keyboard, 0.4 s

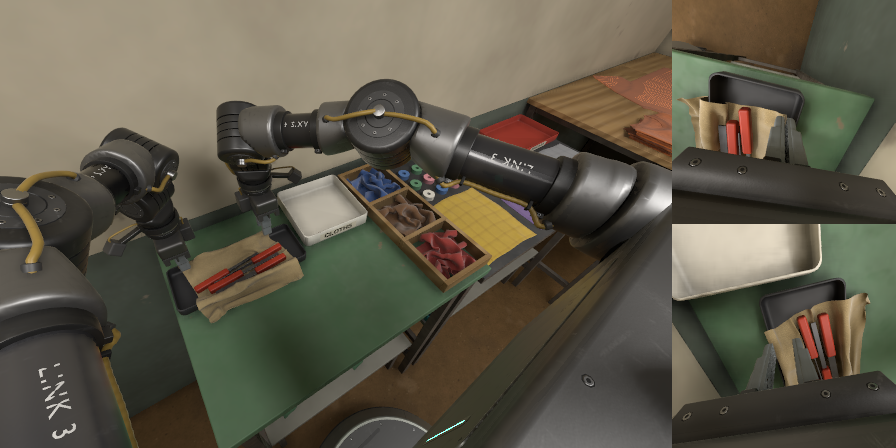R -148 543 486, 0 100 0, 54 0 -84, 24. L -313 569 387, 0 100 0, -54 0 84, 2. Base. Camera 615, 3 74 67, 100 -5 0

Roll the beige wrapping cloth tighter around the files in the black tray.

R> a2 f11 w11 L> z2
